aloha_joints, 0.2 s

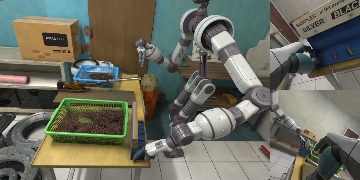R joints 18 14 -3 126 -98 86 137, 461 -29 246, 2 57 -82, 16 81 57, 86, tips 22 4 153, 30 111 155, 6 111 155. L joints -21 57 21 90 68 -30 0, 464 729 8, 12 -6 -99, -97 -23 -11, 0, tips 45 -96 117, 39 -137 149, 7 -50 80. Torso joints 535. Base. Camera 634 1310 816, -8 -85 -53, -100 5 8
[-0.363, 1.003, 0.370, 1.574, 1.184, -0.528, 0.000, 0.00, 0.045, -0.096, 0.117, 0.039, -0.137, 0.149, 0.007, -0.050, 0.080, 0.317, 0.250, -0.052, 2.201, -1.714, 1.501, 2.385, 0.73, 0.022, 0.004, 0.153, 0.030, 0.111, 0.155, 0.006, 0.111, 0.155, 0.535, 0.000, 0.000, 0.000]

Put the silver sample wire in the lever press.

[-0.360, 1.005, 0.364, 1.575, 1.172, -0.537, 0.010, 0.00, 0.045, -0.096, 0.117, 0.039, -0.133, 0.150, 0.007, -0.050, 0.080, 0.318, 0.250, -0.052, 2.201, -1.715, 1.501, 2.386, 0.73, 0.022, 0.004, 0.153, 0.030, 0.111, 0.155, 0.006, 0.112, 0.154, 0.535, 0.000, 0.000, 0.000]
